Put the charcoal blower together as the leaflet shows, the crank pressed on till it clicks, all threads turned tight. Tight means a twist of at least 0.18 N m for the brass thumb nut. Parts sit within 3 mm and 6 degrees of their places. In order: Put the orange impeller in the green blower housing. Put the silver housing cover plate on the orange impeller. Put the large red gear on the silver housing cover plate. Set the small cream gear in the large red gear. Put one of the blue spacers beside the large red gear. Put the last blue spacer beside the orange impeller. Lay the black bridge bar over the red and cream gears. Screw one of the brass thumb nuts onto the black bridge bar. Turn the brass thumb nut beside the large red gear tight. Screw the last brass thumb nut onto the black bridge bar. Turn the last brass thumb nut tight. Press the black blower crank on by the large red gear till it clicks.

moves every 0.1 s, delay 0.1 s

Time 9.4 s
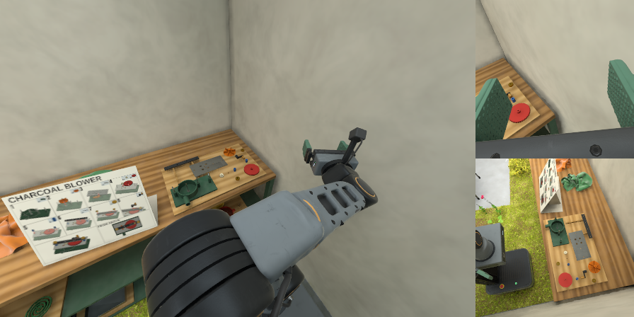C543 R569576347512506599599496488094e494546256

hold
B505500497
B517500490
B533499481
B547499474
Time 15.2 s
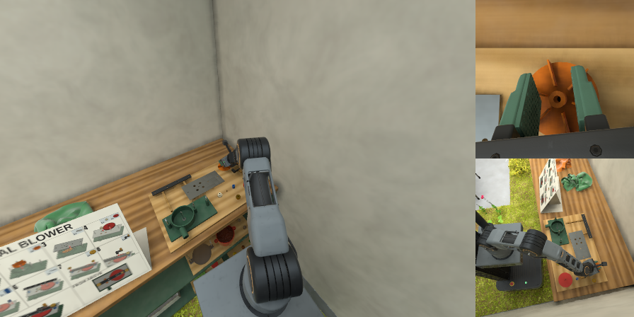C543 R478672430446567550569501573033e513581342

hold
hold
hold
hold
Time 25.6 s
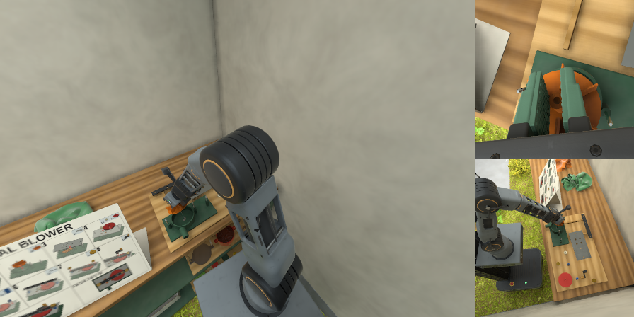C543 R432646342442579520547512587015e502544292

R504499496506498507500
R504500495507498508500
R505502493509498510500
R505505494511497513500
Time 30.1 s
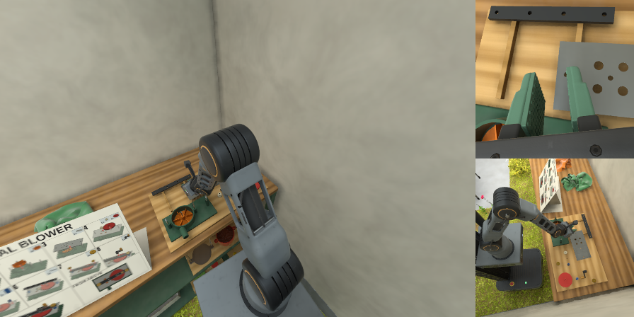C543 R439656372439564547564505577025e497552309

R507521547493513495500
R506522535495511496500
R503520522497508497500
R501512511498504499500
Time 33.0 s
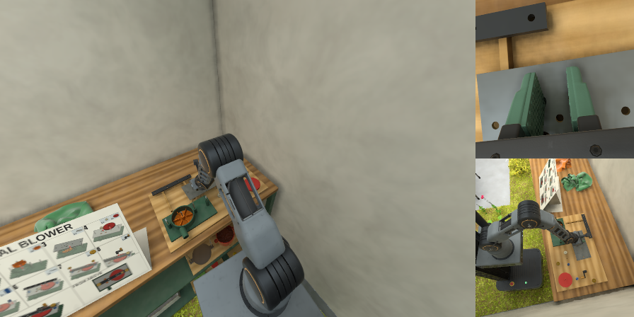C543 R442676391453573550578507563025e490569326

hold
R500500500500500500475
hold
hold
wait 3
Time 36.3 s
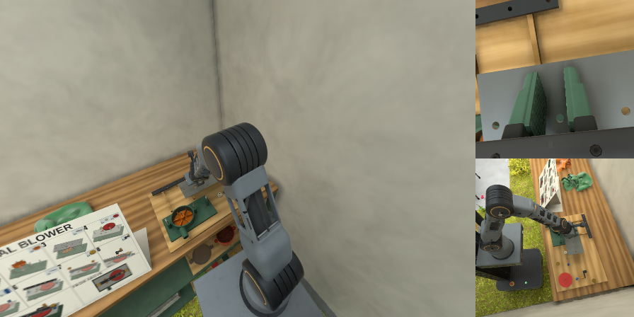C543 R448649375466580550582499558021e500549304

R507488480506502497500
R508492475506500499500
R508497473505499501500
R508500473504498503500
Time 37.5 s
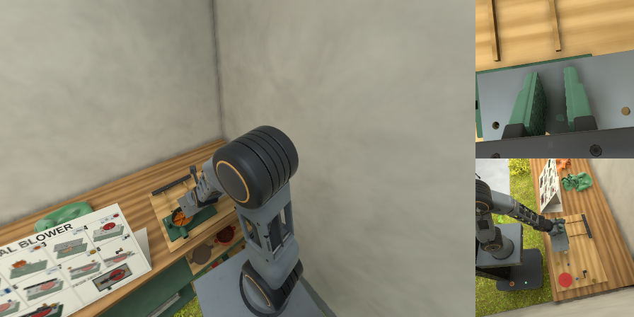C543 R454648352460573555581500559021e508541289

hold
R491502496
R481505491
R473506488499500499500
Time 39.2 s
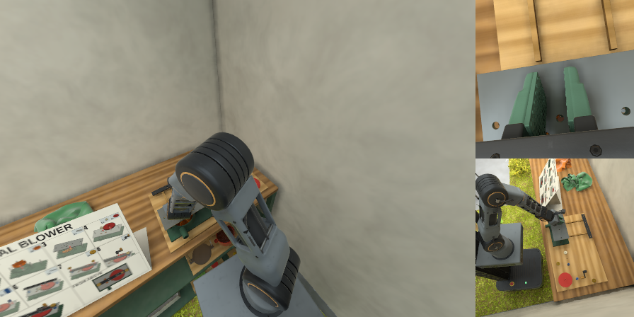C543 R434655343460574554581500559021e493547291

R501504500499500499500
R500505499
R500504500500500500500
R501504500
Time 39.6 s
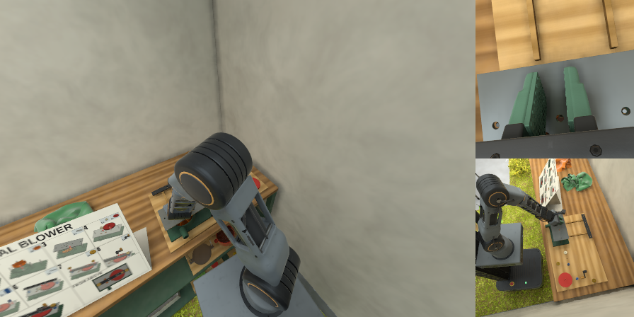C543 R434656343461575554581500559021e492547292

R501505500
hold
hold
hold
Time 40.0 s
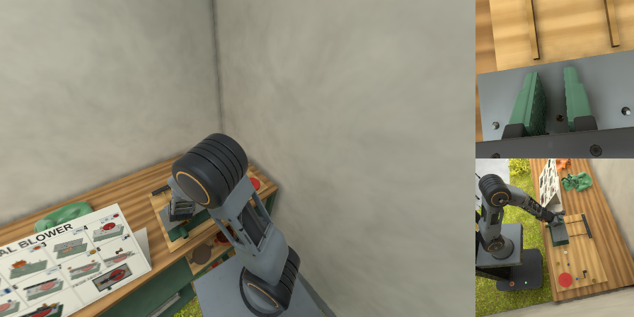C543 R434658343460574554581500559021e491548293

R501507500
R500514500
R500517500
R500515499
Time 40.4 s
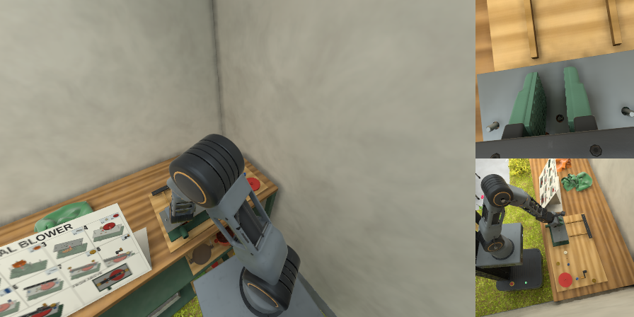C543 R434661343460574554581500559021e488549294

R501511499
R500508500500500500510
R500504500500500500505
hold
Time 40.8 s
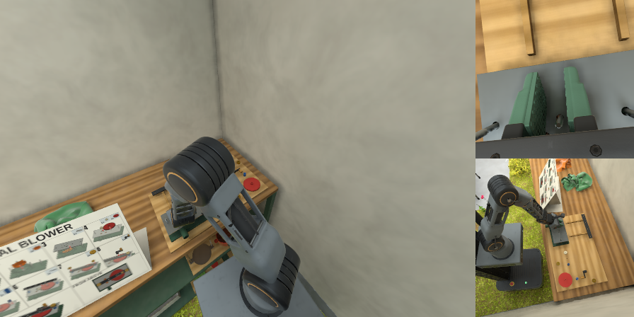C543 R434666343460574554581500559021e485552297

hold
hold
R501500500
hold
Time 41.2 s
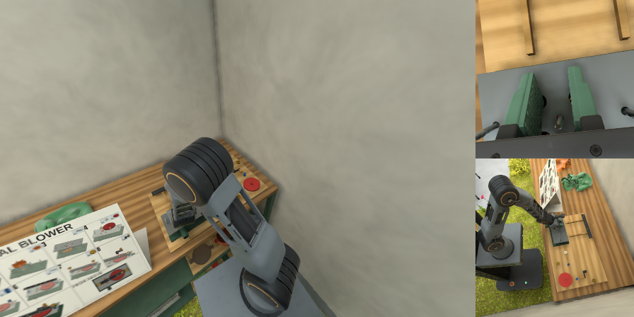C543 R434667343460574554581500559026e484553297

hold
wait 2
R501486501500499500500
R504472503501498499506
R515463508502498498500
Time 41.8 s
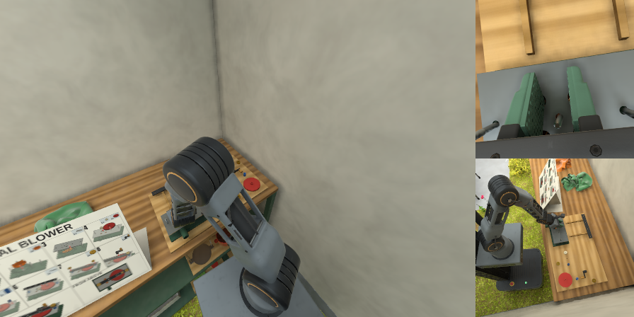C543 R434665343460574554580500560026e486551296

R526464514501499496500
R536470521500500494500
R543479524498501494500
R546487526497502494500
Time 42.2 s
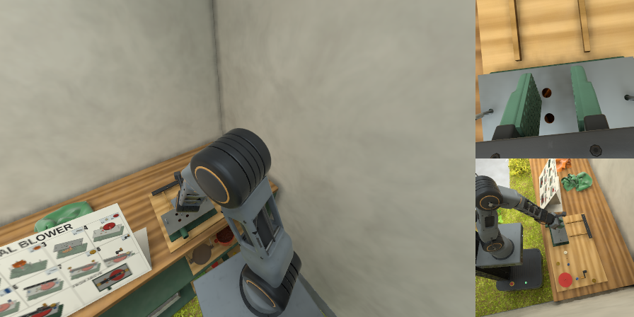C543 R444650349463575554579495561032e501543291

R548493527496503494500
R549498527496503495500
R549502527495503497500
R549505527495503498500
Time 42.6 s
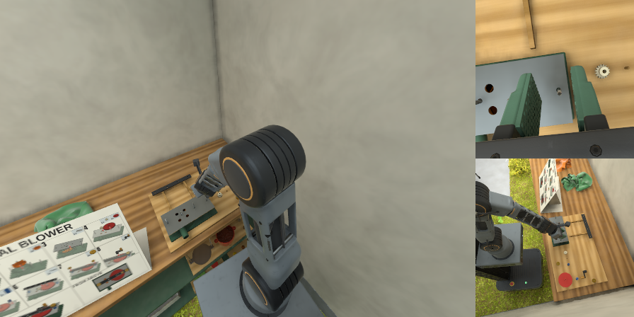C543 R463646360470581551580492559032e511541289

R548507527496502499500
R548509527497501501500
R547510527498501502500
R546512527500501503500
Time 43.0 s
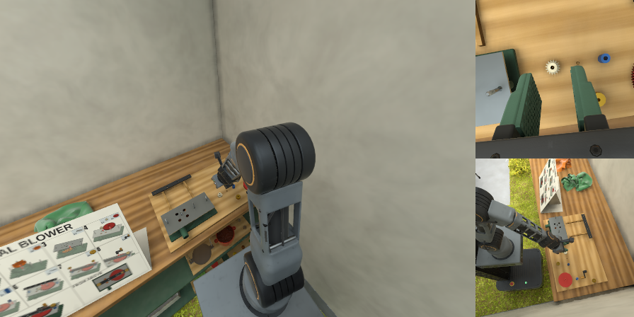C543 R483648371471584547582496558032e515542295

R545513526501501503500
R545515526502500504500
R544518526504499504500
R541522525505499504500
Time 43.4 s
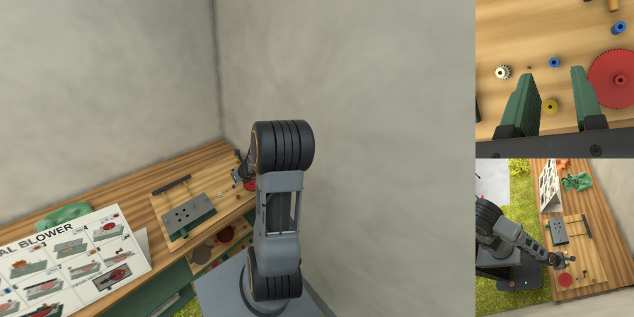C543 R503653382467582547582500557032e521546306

R536524523506498503500
R526525516505498503500
R515522509
R506513504
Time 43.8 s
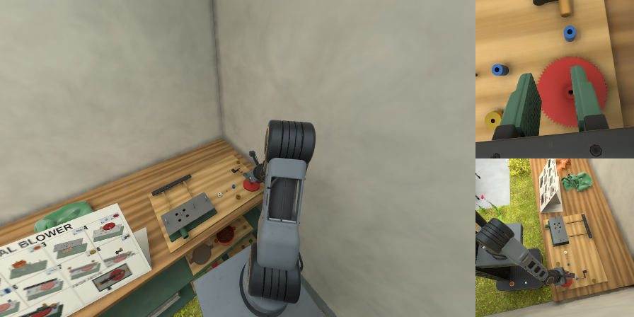C543 R518663391462576553581500559032e530554320

hold
R500500500
R500500500500499500500
hold
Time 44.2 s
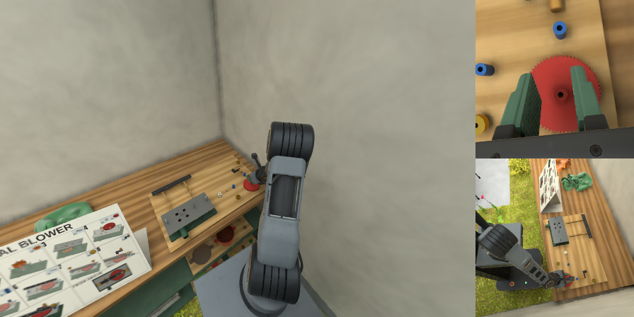C543 R519667393461575553581500559032e531556323

R500500500500500500500
hold
hold
R499511501501500501500
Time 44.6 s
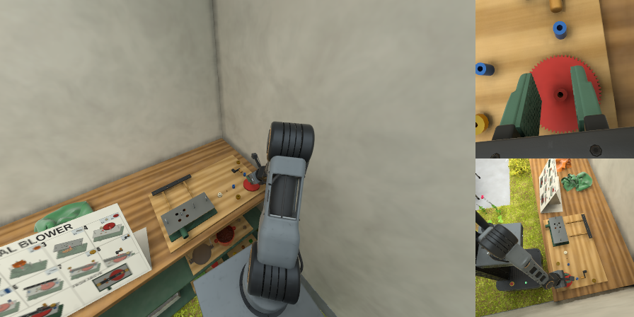C543 R520667393461575553580500559032e531556323

R499521501501500503500
R499522501
R500515501
R500507500
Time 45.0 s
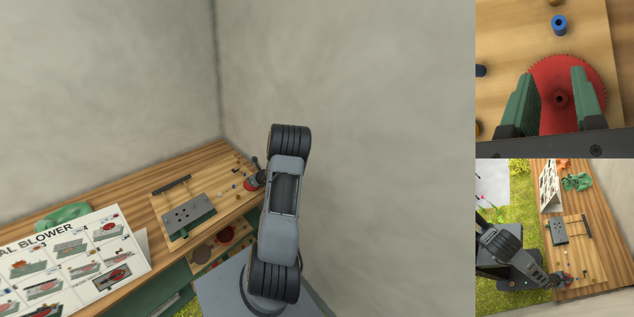C543 R519673393459574553580502559032e532561327

hold
R500500500
hold
R500500500500500500468
hold
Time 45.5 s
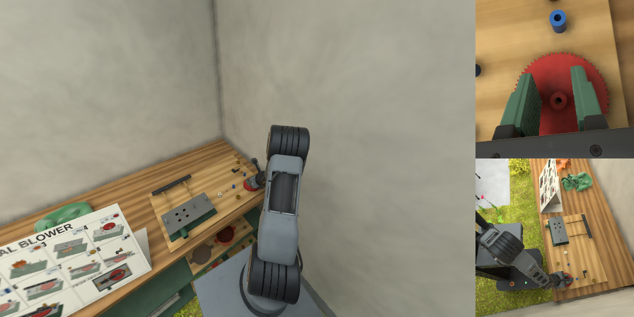C543 R519675393459574554580501559032e533562329

hold
hold
hold
hold
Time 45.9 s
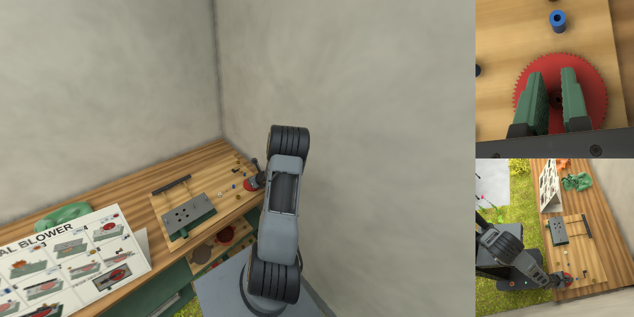C543 R519675393459574554580501559016e533562329

hold
hold
R500491500
R498481499
R491470494500496500500
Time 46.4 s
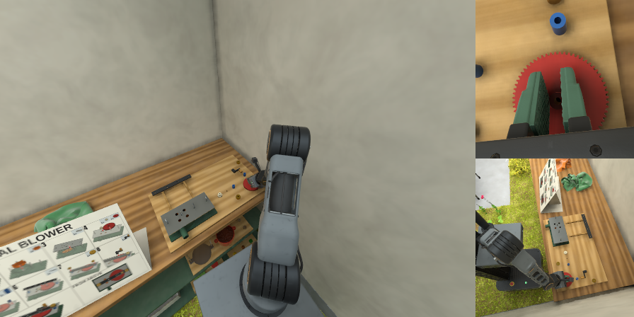C543 R519673393459574554580501559015e532561328

R481465488500492500500
R471467482500489500500
R464473477500488500500
R459479474500488500500
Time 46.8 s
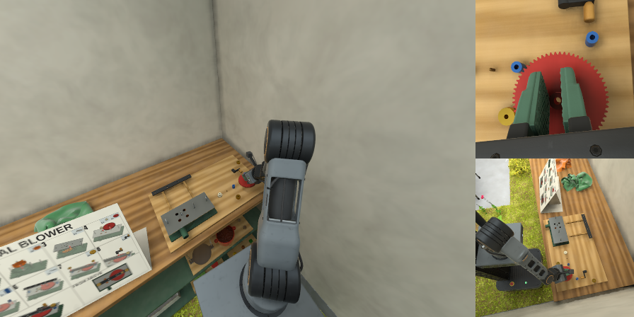C543 R510659387453574549573501568015e528552318

R457482473500488500500
R457486472499488500500
R457488472499488500500
R456490472500488500500
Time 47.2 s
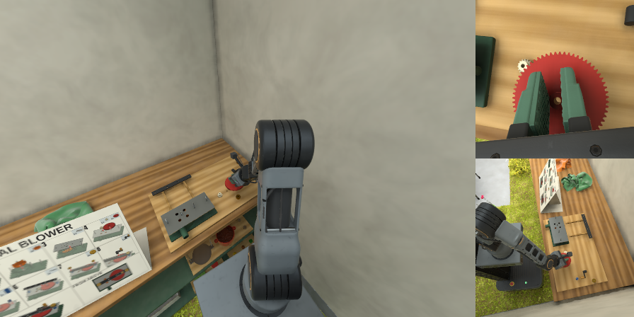C543 R492652376446574540560501580015e522546308

R455491471500488500500
R455493471500488500500
R455494471500488500500
R456496472500488501500
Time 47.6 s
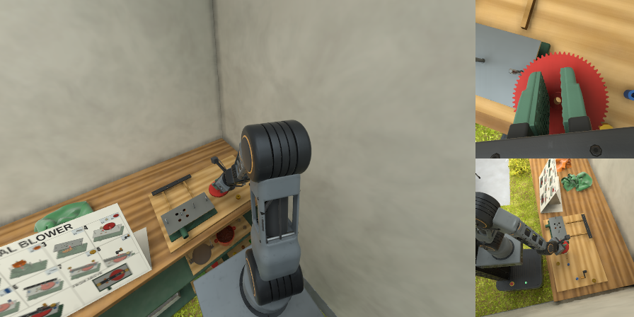C543 R473649364441575530546500589015e516543300

R456497472499488501500
R456499472499488500500
R458501473500489500500
R467504479500492500500
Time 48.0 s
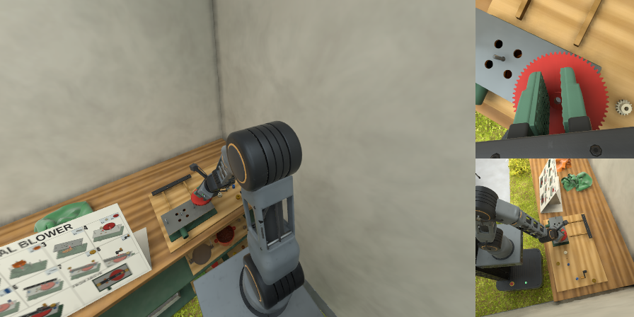C543 R455648352437575519530501595015e511543297

R478506486500495500500
R489504493
R496501498500499501500
R500500500
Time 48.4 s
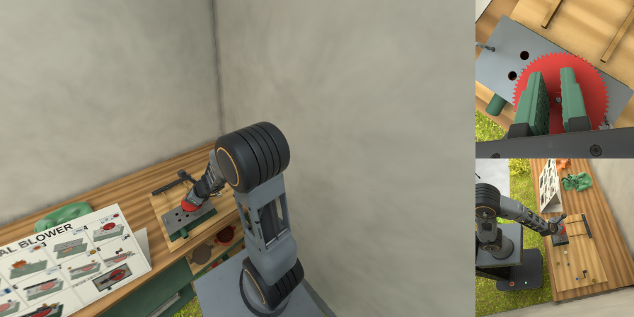C543 R447650346436575515524501597015e507544297

hold
hold
hold
R500502501499500500500
R500504501
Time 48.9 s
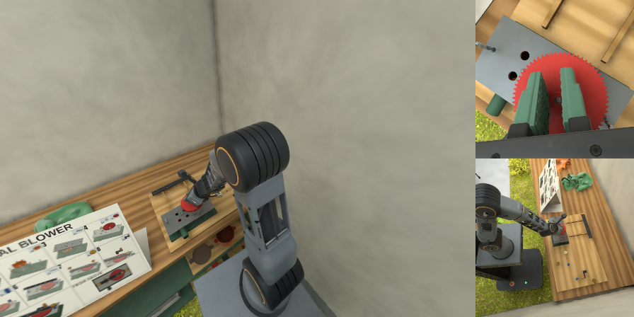C543 R447650347435575515524501597015e507544297

R500506501499500500500
R501506501
R501505501
R500505500
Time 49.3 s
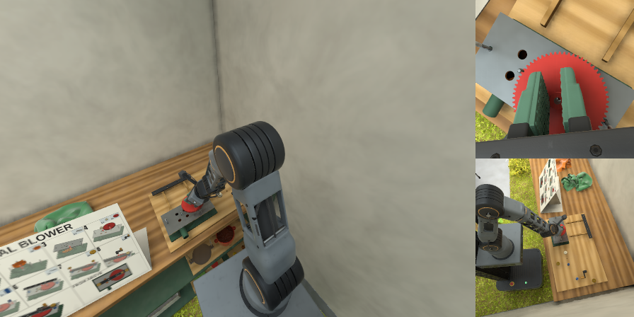C543 R447652347435575514524502597015e506545299

R500506500
R500506500
R500503500
hold
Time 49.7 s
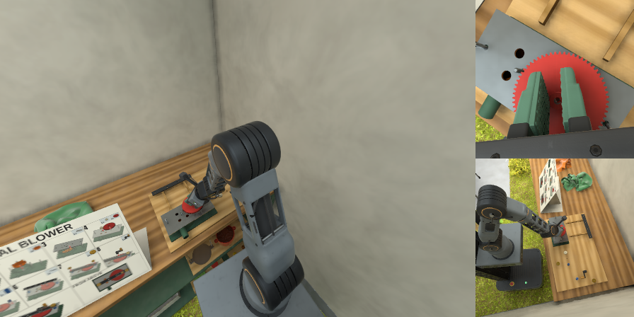C543 R447655347435575514524502597015e504546301

hold
R500510500
R500519499
R499520500
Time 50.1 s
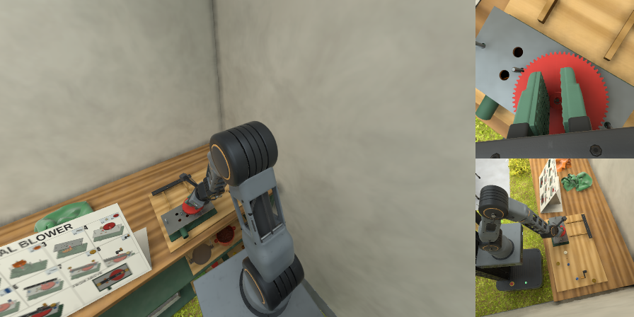C543 R447657347435575514524502597015e503546302

R500513500500499500510
R500506500
R500502500
hold
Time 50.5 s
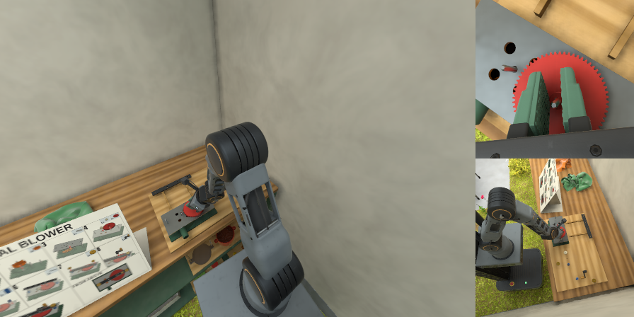C543 R447662347435575514523502597016e501550307

hold
hold
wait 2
R500488500
R501475501500501500500
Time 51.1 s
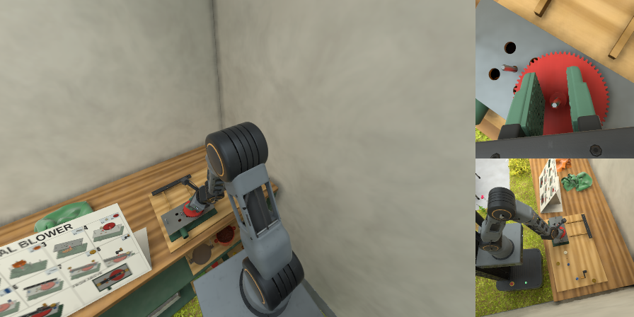C543 R447662347435575514523502597025e501550307

R509468508500502500500
R518471517500504500507
R527486527500505500500
R533501532500505500500
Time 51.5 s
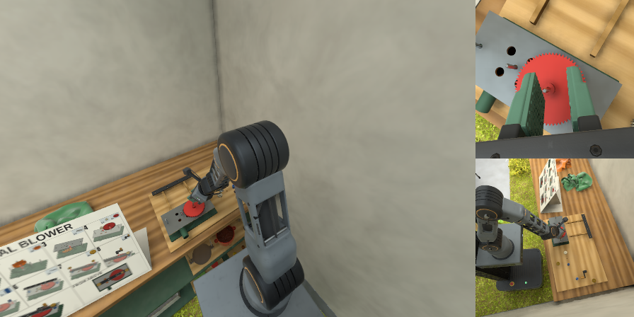C543 R452650352436575516527502596025e507544300

R536513535500506499500
R535519533501506499500
R532525530501506499500
R528528527501506499500
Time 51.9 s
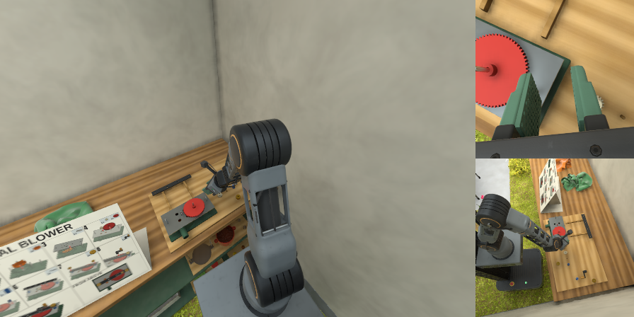C543 R466656366438575522535501594032e511547307

R519527519501505499500
R510522510
R504513503500501500500
R501505501500501500500
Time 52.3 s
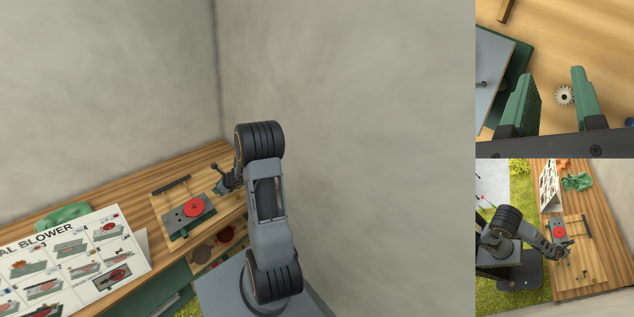C543 R474666372440575526540501592032e512554319

hold
hold
R501510501
R501520502
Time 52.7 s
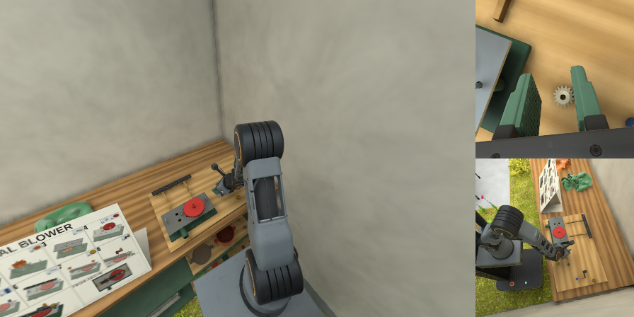C543 R474667373440575526540500592032e512554320

R501522502
R501516500
hold
R500502500
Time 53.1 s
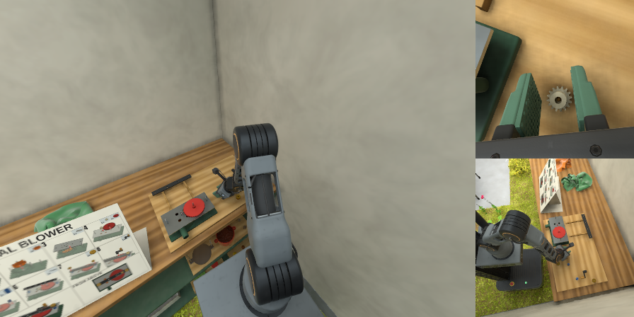C543 R474675373440575526540501591032e511559325

hold
hold
R500500500500499500468
hold
hold
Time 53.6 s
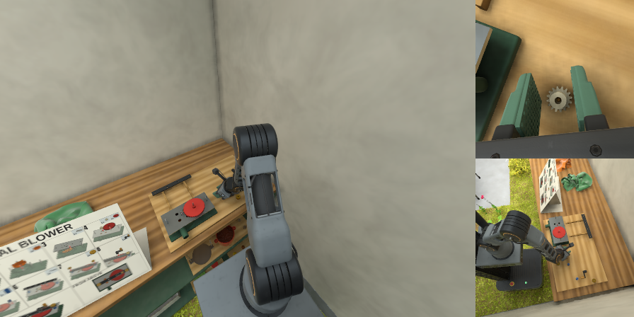C543 R474675373440575526540500592032e511560326

hold
hold
hold
hold
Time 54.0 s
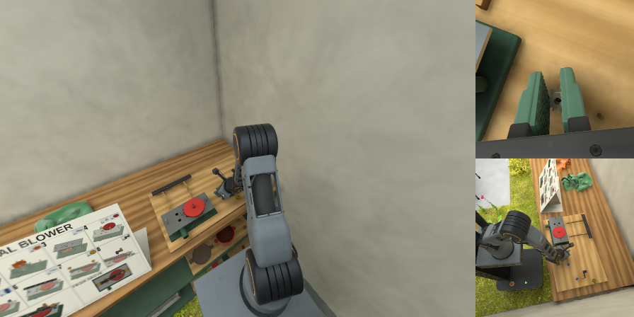C543 R474675373440575526540500592014e511560326

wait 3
R500490500
R499479500
R496467497500499500500
R492460492500497500500
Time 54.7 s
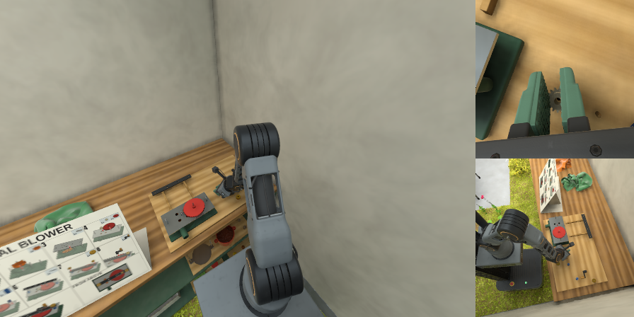C543 R474671373440575526540500592014e512557323

R485458486500496500500
R477462480500496501500
R470470474500496501500
R466477471500496501500
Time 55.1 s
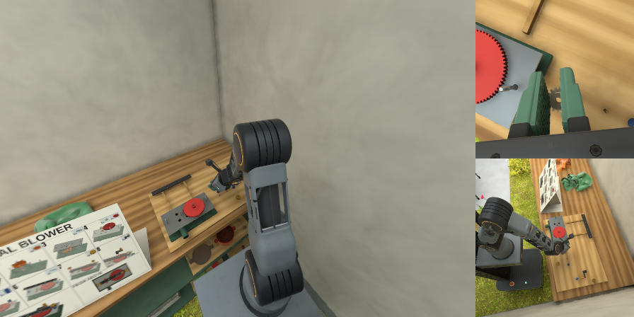C543 R468654368438575523536500593014e512547308

R464484469500496501500
R463490467499496501500
R463496467499496500500
R463501467499496500500
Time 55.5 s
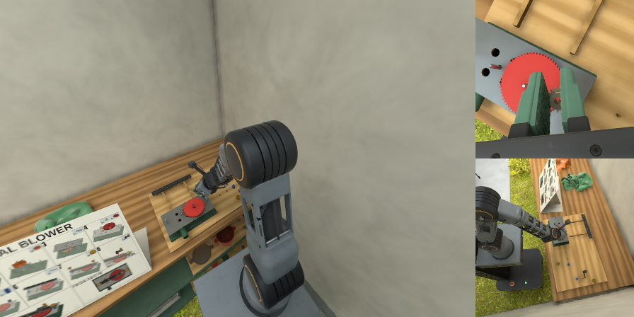C543 R453647354436575520530501595014e510543297

R464506468500496501500
R468510471500496501500
R478514480
R488515490
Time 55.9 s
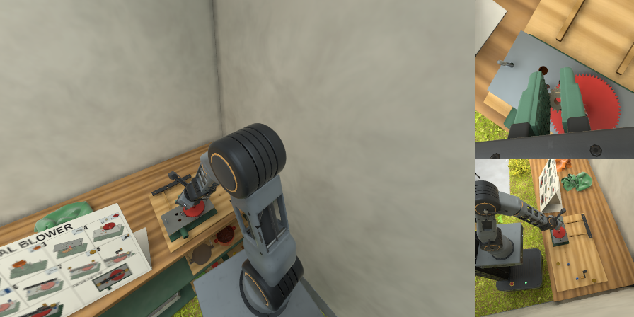C543 R438649341435575516525501597014e504544295

R496510497
R499503499
hold
R500500500500499500500
